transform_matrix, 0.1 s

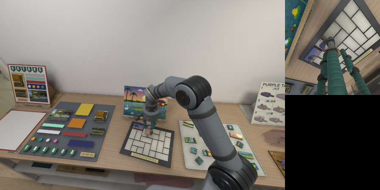R 483 181 68, -1 -1 -100, -27 -96 1, 49. Base. Camera 23 179 776, 73 8 -67, 11 -99 0
matrix: 0.962 -0.273 -0.007 0.483 -0.273 -0.962 -0.010 0.181 -0.004 0.011 -1.000 0.068; gripper: 0.049
base: 0.000 0.000 0.000

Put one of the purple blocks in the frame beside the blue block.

matrix: 0.984 -0.177 0.001 0.492 -0.177 -0.984 -0.001 0.201 0.001 0.001 -1.000 0.055; gripper: 0.046
